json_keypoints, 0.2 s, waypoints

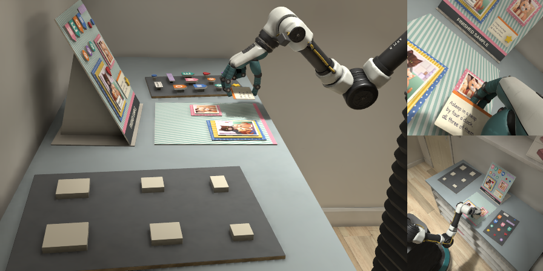R 537 -339 65, 0 0 -100, 98 -17 0, 56, tips 15 11 125, 24 82 126, 7 82 125, -10 42 59, -21 41 53. Base. Camera 1007 959 506, -25 -89 -39, -97 25 4
{"arm": {"points": [537.8, -338.7, 185.0, 499.9, -332.4, 65.1, 575.0, -345.7, 64.9], "thumb": [14.7, 11.2, 124.5], "index": [23.6, 82.4, 125.6], "middle": [6.5, 82.5, 125.2], "ring": [-9.7, 41.7, 58.9], "little": [-21.3, 41.3, 53.1]}, "base": [0.0, 0.0, 0.000]}

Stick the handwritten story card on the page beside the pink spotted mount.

{"arm": {"points": [537.2, -342.0, 183.9, 506.6, -336.8, 64.0, 566.9, -347.5, 63.8], "thumb": [15.1, 17.1, 124.2], "index": [23.0, 78.7, 125.4], "middle": [6.5, 79.5, 125.0], "ring": [-9.7, 41.8, 58.7], "little": [-20.7, 40.9, 53.7]}}
